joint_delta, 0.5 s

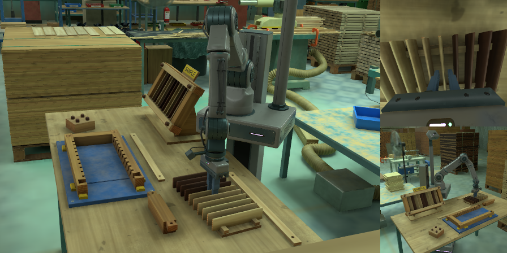R joints -4 47 10 112 -17 23 65, 517 92 46, 0 0 -100, -63 -78 0, 20. Torso joints 613. Base. Camera 1730 534 754, -86 -38 -35, -42 91 4

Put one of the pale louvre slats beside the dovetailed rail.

R494502495499496500501480 B500500500
